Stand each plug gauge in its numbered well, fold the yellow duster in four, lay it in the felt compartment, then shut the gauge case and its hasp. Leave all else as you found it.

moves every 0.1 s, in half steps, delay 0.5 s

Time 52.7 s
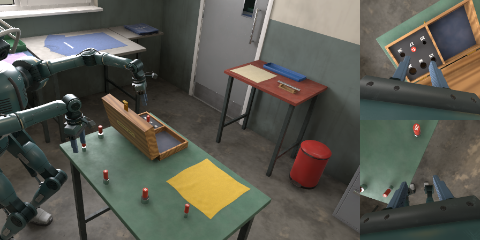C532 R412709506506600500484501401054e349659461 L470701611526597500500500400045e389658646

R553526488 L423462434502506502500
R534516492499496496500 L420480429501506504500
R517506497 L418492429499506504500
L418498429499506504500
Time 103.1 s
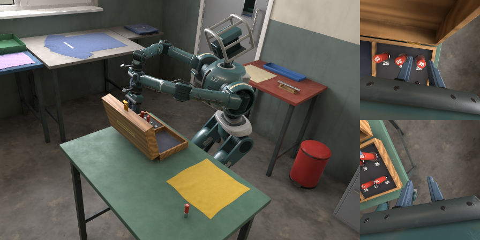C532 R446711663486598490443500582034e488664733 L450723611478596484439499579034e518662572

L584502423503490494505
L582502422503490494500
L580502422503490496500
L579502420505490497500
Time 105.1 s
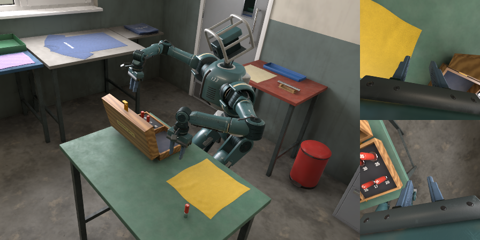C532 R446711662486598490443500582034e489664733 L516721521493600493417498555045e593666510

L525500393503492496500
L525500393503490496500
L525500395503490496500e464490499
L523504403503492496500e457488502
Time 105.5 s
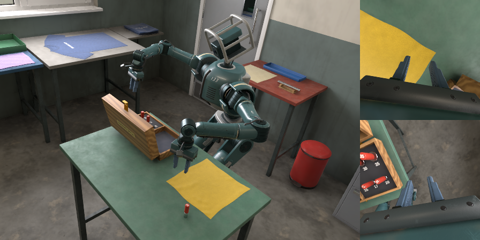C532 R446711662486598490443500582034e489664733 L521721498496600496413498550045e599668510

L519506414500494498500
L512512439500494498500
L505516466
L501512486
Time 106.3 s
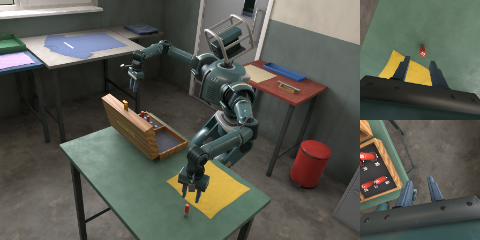C532 R446711662486598490443500582034e489664733 L531723459500600501408500539045e587667510

L496506501
L490516500
L486530499
L486540497
L492544498
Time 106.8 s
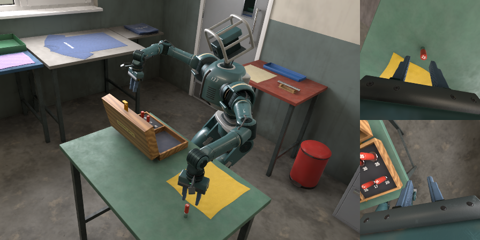C532 R446711662486598490443500582034e489664733 L531724458500600500408500539045e586668510

L498542500
L500534500
L500524500
hold
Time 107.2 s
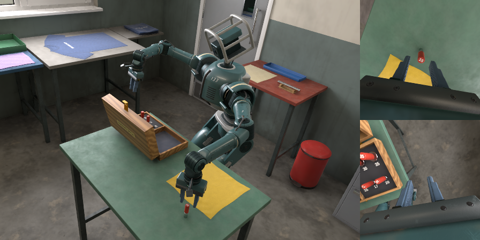C532 R446711662486598490443500582034e489664733 L529729458500600500408500539045e584669510

hold
hold
L500500500500500500464
hold
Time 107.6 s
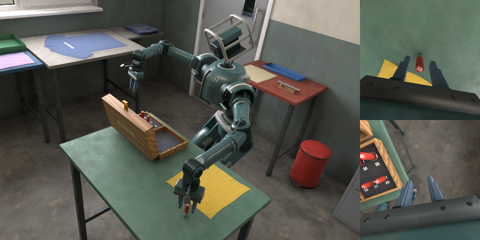C532 R446711662486598490443500582034e489664733 L528737458500600500408500539045e582672510

hold
hold
hold
hold
L500494500
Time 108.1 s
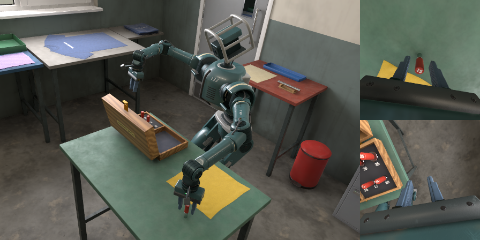C532 R446711662486599490443500582034e489664733 L528738458500600500408500539040e581672510

L500480500
L500456500
L500426500
L498410508
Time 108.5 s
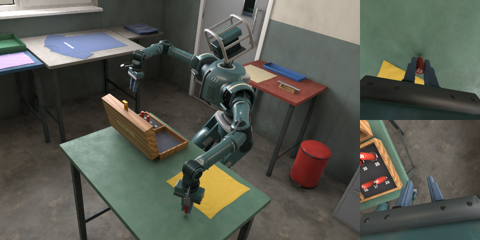C532 R446711662486599490443500582034e489664733 L528738458500600500408500539017e581672510

L496406520500502500500
L492424543500504500500
L488450571500506500500e541482498
L484474595500508500500e549488499
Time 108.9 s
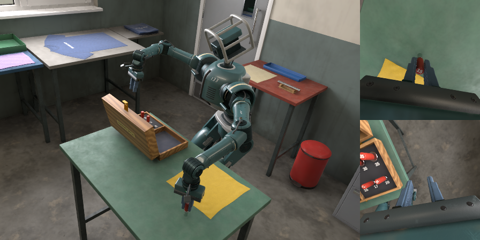C532 R446711662486599490443500582034e489664733 L528733458500600500408500539017e582671510

L481490608502508500500e539502497
L480500614502508500500e531510498
L480504614502508500500e520504500
L480502614502510500500
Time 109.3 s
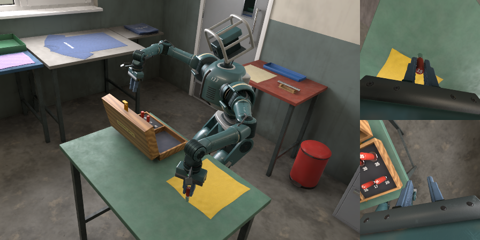C532 R446711662486599490443500582034e489664733 L528717461500600500408500540017e586665510

L478502614502510498500
L475502615502510498500
L473502615502508500500
L472502613500508500500
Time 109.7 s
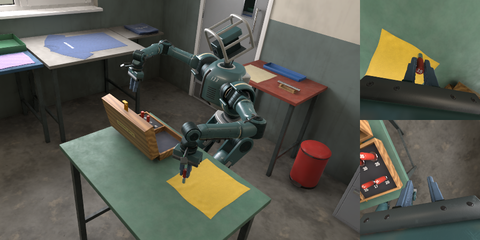C532 R446711662486599490443500582034e488663733 L524712484500600499411500546017e595665510

L470502612500510500500e456476506
L466502612502510500500e445472510
L464500611502510500500e438472512
L464500609502510500500e431474517
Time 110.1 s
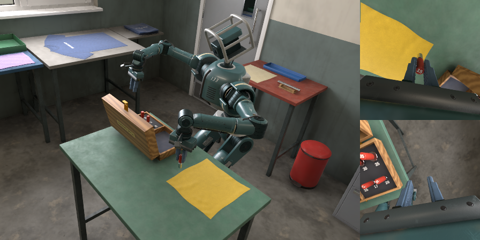C532 R446711662486599490443500582034e488664733 L519712508500600500414500552017e595664510

L462500609502508500500e426472522
L460500608500508500500
L459500608500510500500
L457500606502510500500
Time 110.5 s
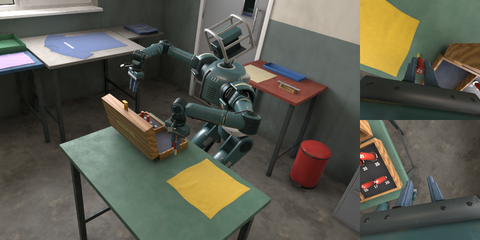C532 R446711662486599490443500582034e488664733 L513712532500600499418500557017e586660511

L457500606502508500500
L457500606500508500500e418480557
L457500606500510502500e420480566
L457500606502510502500e423488571
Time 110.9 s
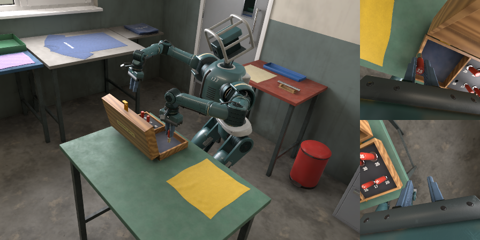C532 R446711662486598490443500582034e488664733 L505713555500600500422500562017e570654516

L459500606502510500500e426494575
L460506598500508500500
L465518585500506502500
L476536562502506502500
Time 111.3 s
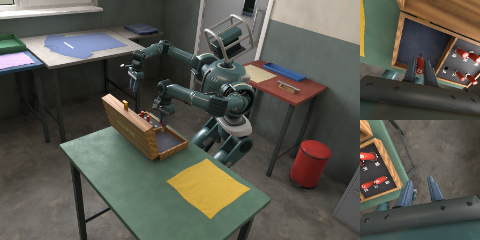C532 R446711662486599490443500582034e488664733 L496713578501600500426501568017e551650527

L485554534
L493558513
L499548504500500500500
L500528500
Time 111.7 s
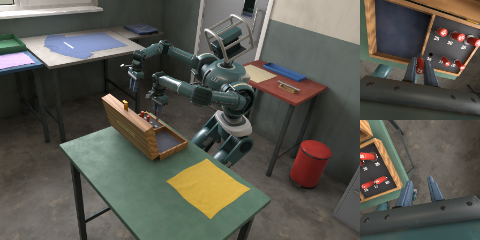C532 R446711662486599490443500582034e488664733 L487713600501600500431501573017e535649543

L500512498
hold
hold
L502508502490500510500
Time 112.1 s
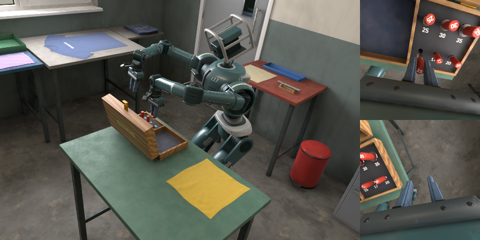C532 R446711662486599490443500582034e488664733 L484723609500600500433500574017e528654550

L505516505480500520500
L503516505484500517500e496478522
L502510502
L502506500
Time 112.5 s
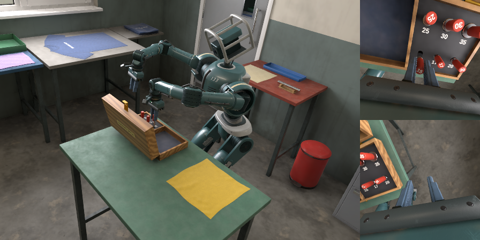C532 R446711662486599490443500582034e489664733 L484727609500600500433500574017e528656550

L504506503502500498500
L500508500508500491500
L495508495513500484500
R500500500 L494506497511500488500
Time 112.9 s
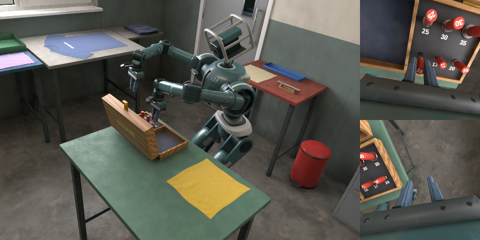C532 R446711663486598490443500583034e489664733 L484730610490599491433500574017e527653553

L498502498505500495500
hold
hold
L500508500
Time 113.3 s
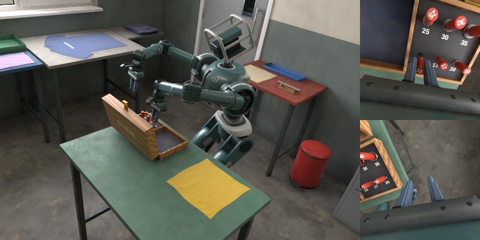C532 R446711663486598490443500582034e489664733 L484731610492599493433500574017e527654553

L498516500502500498500
L498520500503500496500
L498520498503500496517
hold
